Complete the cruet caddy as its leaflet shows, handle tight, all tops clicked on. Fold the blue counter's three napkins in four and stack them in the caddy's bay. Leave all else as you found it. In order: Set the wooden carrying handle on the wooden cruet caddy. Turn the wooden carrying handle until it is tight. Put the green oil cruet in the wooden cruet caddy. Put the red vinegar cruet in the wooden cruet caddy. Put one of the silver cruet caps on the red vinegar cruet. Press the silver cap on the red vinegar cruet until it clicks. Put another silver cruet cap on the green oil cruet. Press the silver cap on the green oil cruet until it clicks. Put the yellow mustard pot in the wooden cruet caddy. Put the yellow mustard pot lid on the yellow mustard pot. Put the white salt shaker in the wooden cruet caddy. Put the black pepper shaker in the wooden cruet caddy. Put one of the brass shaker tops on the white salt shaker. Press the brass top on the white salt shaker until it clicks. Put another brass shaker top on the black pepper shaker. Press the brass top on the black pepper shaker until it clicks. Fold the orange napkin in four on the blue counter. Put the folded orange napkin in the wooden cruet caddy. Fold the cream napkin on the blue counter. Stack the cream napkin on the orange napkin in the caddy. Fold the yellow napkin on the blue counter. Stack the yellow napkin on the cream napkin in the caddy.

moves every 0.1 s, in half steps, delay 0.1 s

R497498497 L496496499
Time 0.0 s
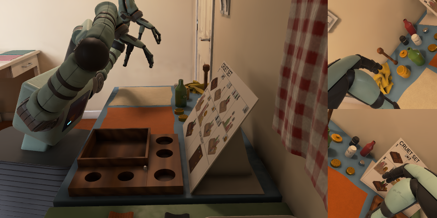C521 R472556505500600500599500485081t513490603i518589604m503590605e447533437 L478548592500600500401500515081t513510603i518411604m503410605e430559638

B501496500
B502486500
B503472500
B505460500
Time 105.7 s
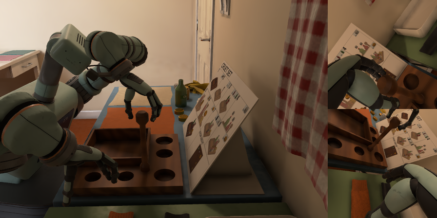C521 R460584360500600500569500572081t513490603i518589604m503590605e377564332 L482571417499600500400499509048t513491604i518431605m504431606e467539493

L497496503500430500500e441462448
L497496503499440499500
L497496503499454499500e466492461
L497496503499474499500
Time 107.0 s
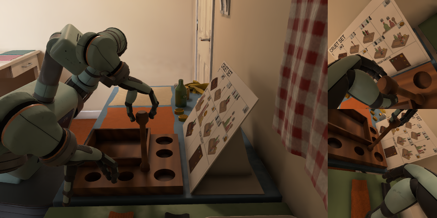C521 R460584360500600500569500572081t513490603i518589604m503590605e377564332 L482570417500600500408500460034t513485605i518438605m504438606e454532482

Lt500496500i500505500m500506500
Lt500500499i500501500m500501500
Lt500495499i499503499m500502499
Lt501489498i499506498m500503498
Lt501486497i499508498m500505498
hold
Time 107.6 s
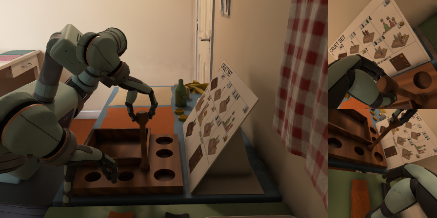C521 R460584360500600500569500572081t513490603i518589604m503590605e377564332 L482570417500600500408500460027t513481604i518441605m503442605e454532482

Lt501486497i500509498m500505498
Lt501487497
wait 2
L497498503500508500500
L497498503500516500500
L497498503500524500500
L497498503500532500500
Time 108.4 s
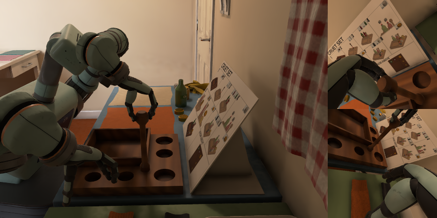C521 R460584360500600500569500572081t513490603i518589604m503590605e377564332 L482571417500600500405500468027t514481604i518441605m503442605e457533485

L497498503500546500500e551536528
L497498503500560500500t499487497
L497498503500566500500
L497498503500566500500
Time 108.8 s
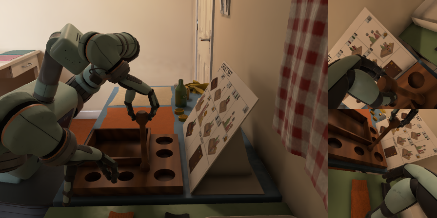C521 R460584360500600500569500572081t513490603i518589604m503590605e377564332 L482571417500600500400500506027t513481604i518441605m503442605e468541493

L497498503500566500500e553574523
L497498503499564501500
L497498503499564501500
L497498503500566500500
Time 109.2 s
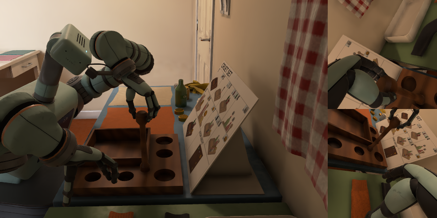C521 R460584360500600500569500572081t513490603i518589604m503590605e377564332 L482571417500600500415500553027t513481604i518441605m503442605e478556498

L497498503500566500500e524574498
L497498503500566500500
L497498503500566500500
L497498503501566499500
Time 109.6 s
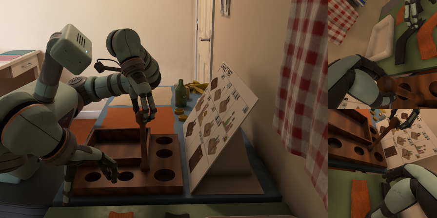C521 R460584360500600500569500572081t513490603i518589604m503590605e377564332 L482571417500600499452500588027t513481604i518441605m503442605e482570497

L497498503500564500500e501544479
L497498503500564500500
L497498503500566500500
L497498503501566499500
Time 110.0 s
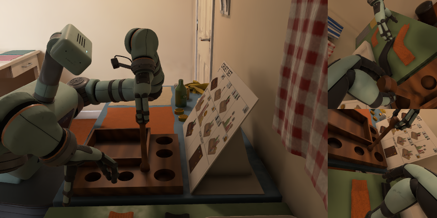C521 R460584360500600500569500572081t513490603i518589604m503590605e377564332 L482571417500600500500500600027t512481604i518441605m503442605e482576493

L497496503501566499500e487504465
L497496503500564500500
L497498503500564500500
L497498503500562500500e483464472
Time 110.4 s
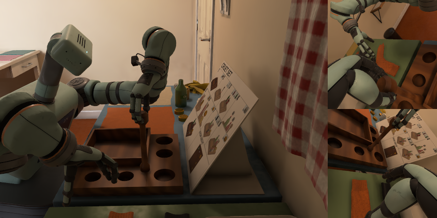C521 R460584360500600500569500572081t513490603i518589604m503590605e377564332 L482571417499600500548500587027t512481604i518441605m503442605e479575486

L497496503499552499500
L497496503499536499500
L497498503501518499500
L497496503
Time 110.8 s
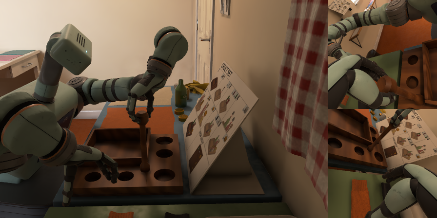C521 R460584360500600500569500572081t513490603i518589604m503590605e377564332 L482571417500600500575501566027t512481604i518441605m503442605e476569482

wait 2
Lt500494499i500505499m500503499
Lt501500500i500501500m500501500
Lt500501500i500499500m500499500
Lt500501500i500498500m500498500
Lt500501500i500497500m500497500
Lt500502500i500497500m500497500
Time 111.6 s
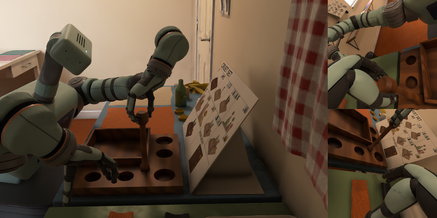C521 R460584360500600500569500572081t513490603i518589604m503590605e377564332 L482571417500600500576500565032t512484604i518438605m503439605e476569482

Lt500508500i500492500m500491500
Lt500507500
hold
Lm501497500
hold
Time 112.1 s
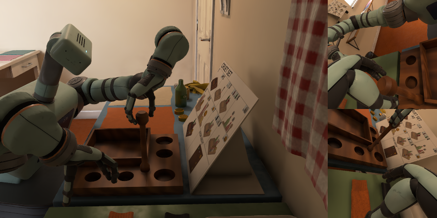C521 R460584360500600500569500572081t513490603i518589604m503590605e377564332 L482571417500600500576500565047t512491604i518431605m503431605e476569482

hold
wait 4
L497496503500492500500e499514496
L497496503500480500500e506516506
L497498503500472500500
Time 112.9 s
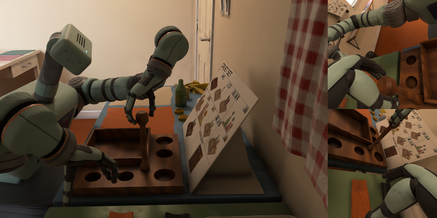C521 R460584360500600500569500572081t513490603i518589604m503590605e377564332 L482571417500600500573500569048t512491604i518431605m504431605e477571483

L499496504499464499500
L499496504500450500500
L497496503499436501500
L497498503499430501500
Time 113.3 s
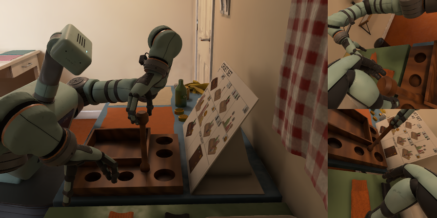C521 R460584360500600500569500572081t513490603i518589604m503590605e377564332 L482570417500600501546499589048t512491604i518431605m504431605e480574489

L497498503500430500500e512506528
L499498501500430500500
L499496501499428499500
L497496503499428499500
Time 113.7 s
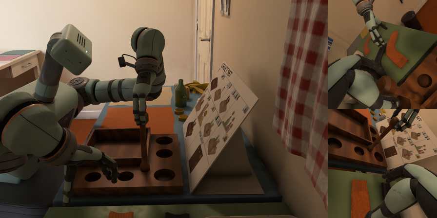C521 R460584360500600500569500572081t513490603i518589604m503590605e377564332 L482571417500600500493500600048t512491604i518431605m504431605e482572496

L497496503500428500500e496462513
L497496503499430501500
L497496503499430501500
L499496504500428500500
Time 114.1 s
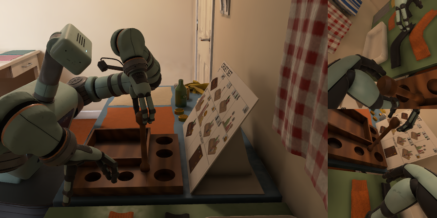C521 R460584360500600500569500572081t513490603i518589604m503590605e377564332 L482571417500600500441500581048t512491604i518431605m504431605e480561499

L497496503500428500500
L499496501500428500500e464436479
L499496501500430500500
L497496503499430499500
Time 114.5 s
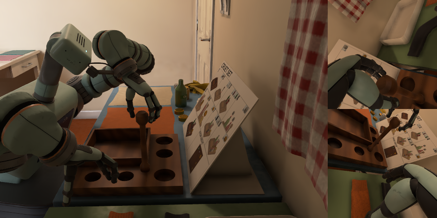C521 R460584360500600500569500572081t513490603i518589604m503590605e377564332 L482571417500600501408500538048t512491604i518431605m504431605e472546496

L497496503499428499500
L497496503500428500500
L497496503500432500500e441466448
L499496501499444499500
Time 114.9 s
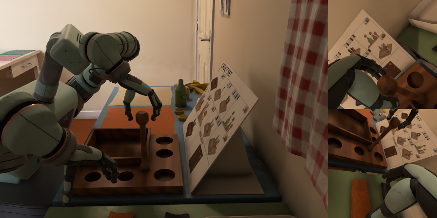C521 R460584360500600500569500572081t513490603i518589604m503590605e377564332 L482571417500600500401500484048t512491604i518431605m504431605e459534487

L499496501499460499500
L497496503500480500500
L497496503500494500500
hold
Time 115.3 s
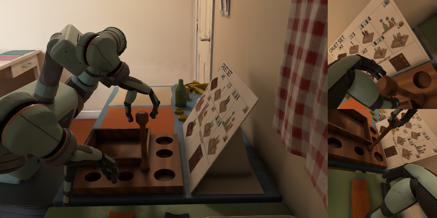C521 R460584360500600500569500572081t513490603i518589604m503590605e378564332 L482571417500600500408500460048t512491604i518431605m504431605e453531482

hold
Lt500496500i500503500m500503500
Lt500494500i500505500m500505500
hold
Lt500495500i500505500m500505500
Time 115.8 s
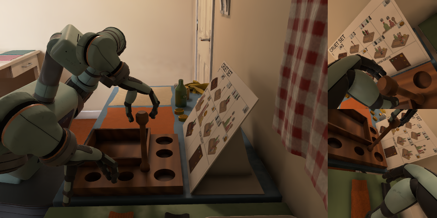C521 R460584360500600500569500572081t513490603i518589604m503590605e377564332 L482570417500600500408500460041t512487604i518434605m504434605e453531482

Lt500496500i500505500m500505500
Lt500496500i500505500m500505500
Lt500496500i500505500m500505500
Lt500496500i499500500m500505500
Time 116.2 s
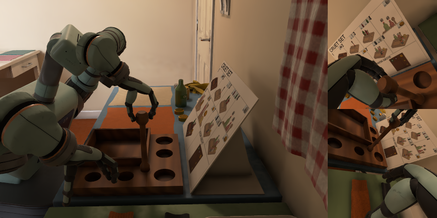C521 R460584360500600500569500572081t513490603i518589604m503590605e377564332 L482571417500600500408500460031t513483604i518439605m504439605e453531482

Lt500501500i500499500m500505500
Lt500498500i500502500m500501500
Lt501492499i500507499m500501499
hold
Lt501491498m500503499
Lt501491498m500503499
Lt501489498i499508499m500505499
hold
Li499508498
L497498503500502500500
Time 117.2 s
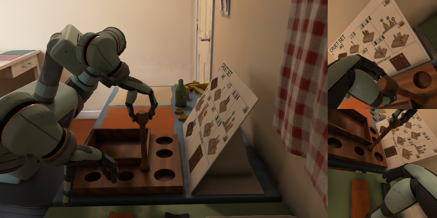C521 R460584360500600500569500572081t513490603i518589604m503590605e377564332 L482570417500600500408500460028t513481605i518440606m504442605e453531482

L497498503500508500500t501488498i500508498
L497500503500516500500t501488497
L497500503500524500500
L497498503500532500500t500487497i500509498
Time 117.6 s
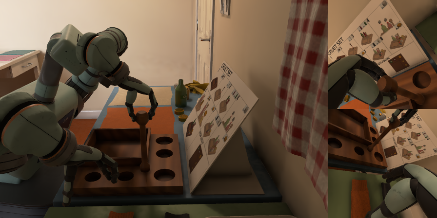C521 R460584360500600500569500572081t513490603i518589604m503590605e377564332 L482571417500600500405500468027t513481605i518440605m504442605e456532485

L499500501500546500500t500486497i499510498m500505499e551534531
L497500503500558500500m500505498
L499498504500564500500
L499500501499566501500t499487497
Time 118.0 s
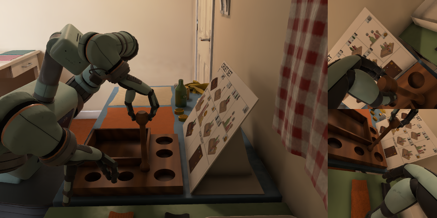C521 R460584360500600500569500572081t513490603i518589604m503590605e377564332 L482571417500600500400500505027t513481604i518440606m503442605e467540493

L497500503499566501500e557574528
L497498503500566500500
L499498501500566500500
L497498503500566500500
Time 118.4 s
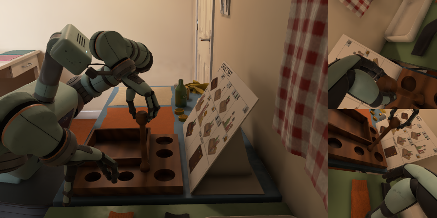C521 R460584360500600500569500572081t513490603i518589604m503590605e377564332 L482571417500600500415500553027t513481604i517440606m503442605e477554498

L497498503500566500500
L497498503500566500500e521572496
L497498503500566500500
L497498503501566501500
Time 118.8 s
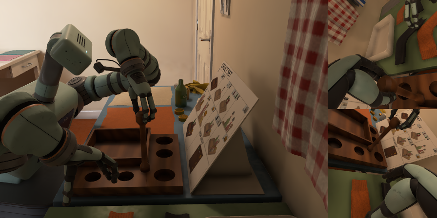C521 R460584360500600500569500572081t513490603i518589604m503590605e377564332 L482571417500600500452500588027t512481604i517440606m503442605e482568498

L497498503501566501500
L497498503500566500500
L497498503500566500500e494530469
L497498503500566500500
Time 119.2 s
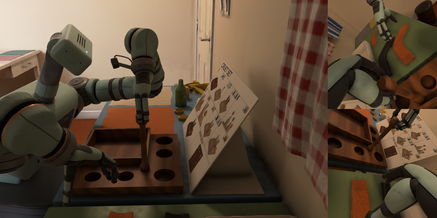C521 R460584360500600500569500572081t513490603i518589604m503590605e377564332 L482571417500600500500500600027t512481604i517440606m503441605e482575494

L497498503500564500500
L497498503500564500500
L497498503499566499500
L497498503499564499500
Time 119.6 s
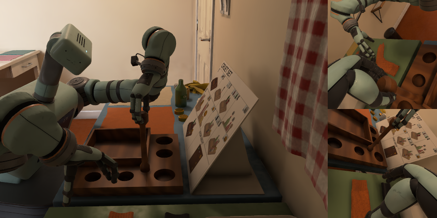C521 R460584360500600499569500572081t513490603i518589604m503590605e377564332 L482571417499600500549500587027t512481604i517441606m503442605e479574487

L497498503501550499500
L499498501501536499500
L497498503500518500500
hold
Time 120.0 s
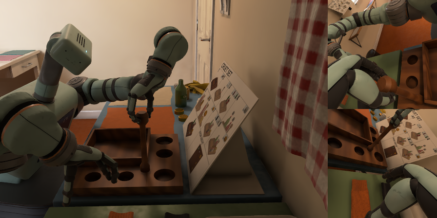C521 R460584360500600500569500572081t513490603i518589604m503590605e377564332 L482571417500600500576500565027t512481604i517441606m503442605e476569483

L499498504499500499500
hold
hold
R499500513500498500500t500502501i500498501m500497500 Lt500489498i500507498m500504499
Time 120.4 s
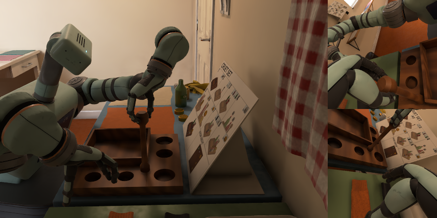C521 R460584360500600500569500572081t513490603i518589604m503590605e377564332 L482571417500600499576500565027t512481604i517441606m503442605e476569483

R497502523t500508501i500492501m500492500 Lt500496500i500502500m500501500
R499504530500496500500t500511501i500489501m500488500 Lt500501500i500499500m500499500
R498506534t500512500i500488500m500488500 Lt500501500i500499500m500499500
R499508535500496500500t500512500i500489500m500488500 Lt500502500i500498500m500498500
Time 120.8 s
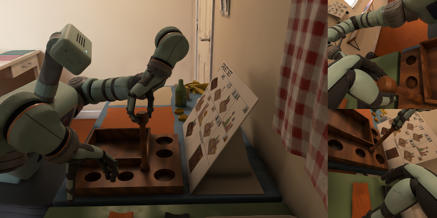C521 R460586365500600499567501574069t513498605i518580606m503580605e378564332 L482571417500600499576500565030t512483605i518439606m503441605e476569483

R498508534500496500500t500512500i500489500m500488500 Lt500502500i500498500m500497500
R498506534500496500500t500513500i500488500m500488500 Lt500506500i500494500m500494500
R499506535501496499500t500513500i500489500m500488500 Lt501508500i500492500m500491500
R499506535501496499500t500511500i500488500m500488500
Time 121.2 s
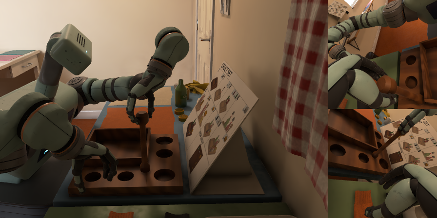C521 R460588372500600499565501576041t513512605i518566605m504566605e380563332 L482571417500600499576500565038t512486605i518435606m503436605e476569483

R498506534500494500500t500510500i500488500m500488500
R498508534t500509500i500494500m500495500 Lt500501500
R499508533500496500500t500503500i500494500m500494500
R499502521t500503500m500497500 Lm501500500
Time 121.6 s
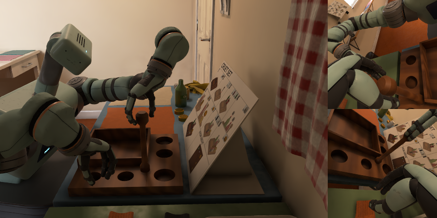C521 R460591380500600499563501578018t513524605i518554606m504555605e382563331 L482571417500600499576500565048t513491605i518430606m503430605e476569483

R497498509t500503499i500496499m500498499 Le496504487
R497498506t500501500i500499500m500499500
R497502517500498500500t500504499i500497499m500498499 L496496501
R498506531500496500500t501512496i500492497m500495498 L497496503500496500500
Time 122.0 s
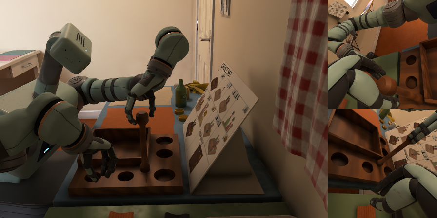C521 R459591382500600499562501579013t513526604i518551605m504552605e383562331 L482571417500600499576500565048t513491605i518430606m504430605e476570482

R499508535500496500500t500501500i500501500m500501500 L500496503500484500500
R499508535500496500500m500501501 L500498503500468500500
R499506535501496499500 L497498503500450500500
R498506534501496499500 L496496504500438500500
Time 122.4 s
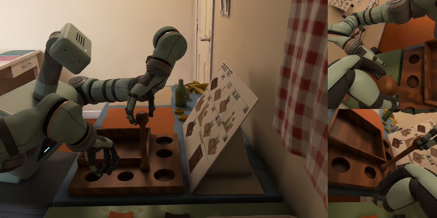C521 R460594389500600499559501581009t513529604i518550605m504551605e387562331 L482571417500600500563500578048t513491605i518430606m504430605e478574486

R496508533500496500500 L497496503500434500500
R498508531500496500500 L497496503500432500500
R499508530500496500500 L497496503500432500500
R499510530 L499498501499434501500
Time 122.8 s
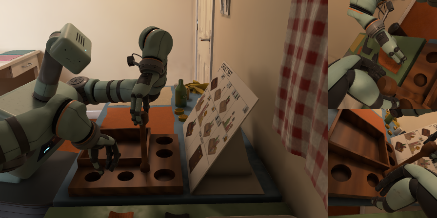C521 R459596396500600500557500582011t513528604i518552605m504551605e392562331 L482571417500600501516499599048t513491605i518430606m504430605e482574494

R496512527500498500500 L500498503499434501500
R496512524 L499496504500434500500
R497514523 L497496503500434500500
R496514521 L496496501499434499500
